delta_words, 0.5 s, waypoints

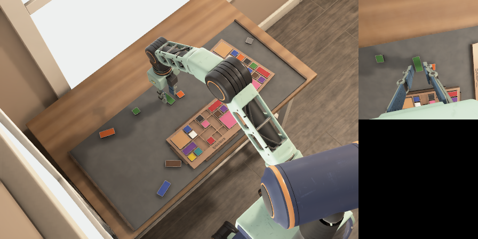R -139 1492 811, 1 100 -1, 69 0 73, 32. Base. Camera 1547, -6 90 43, 100 7 0

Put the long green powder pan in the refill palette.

R left 3 down 8 away 2 tipleft 1 B500500500
